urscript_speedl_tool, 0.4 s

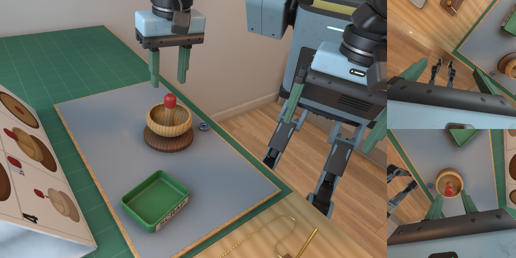R -26 261 476, -1 100 0, -90 -1 -43, 44. L 233 250 335, 0 100 0, -86 0 51, 110. Base. Camera 426, 6 63 78, 100 -9 0

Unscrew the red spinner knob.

speedl(in_tool([-0.002, -0.001, 0.007, 0.01, -0.01, 0.02]), a=5) # right
rq_move(152) # right
speedl(in_tool([0.000, 0.000, 0.000, 0.00, 0.00, 0.00]), a=5) # left
rq_move(0) # left
set_base([0.000, 0.000, 0.000])
